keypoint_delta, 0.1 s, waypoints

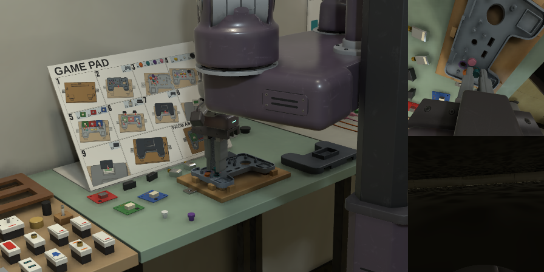R 15 497 1708, -19 97 18, 69 0 72, 32. L 10 496 1279, 0 100 0, 81 0 -59, 14. Base. Camera 546, -1 32 95, 100 4 0

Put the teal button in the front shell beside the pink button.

R500500499501500501500500501 L499509500497501503505501497 B500500501
